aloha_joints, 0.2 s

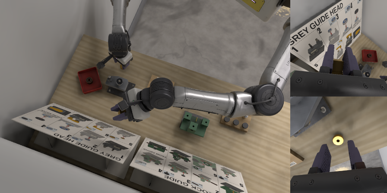R joints 48 34 -56 92 -124 97 42, 542 -207 58, 0 0 -100, 6 -100 0, 39. L joints 80 19 -71 73 -126 49 27, 750 25 322, 72 -42 -56, -51 -86 0, 22. Torso joints 484. Camera 859 267 1237, -22 -23 -95, -71 71 0
[1.398, 0.330, -1.247, 1.269, -2.202, 0.861, 0.472, 0.23, 0.840, 0.589, -0.980, 1.602, -2.163, 1.693, 0.737, 0.41, 0.484]

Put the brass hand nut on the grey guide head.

[1.398, 0.330, -1.247, 1.269, -2.202, 0.861, 0.471, 0.00, 0.818, 0.581, -0.995, 1.577, -2.184, 1.654, 0.728, 0.41, 0.484]
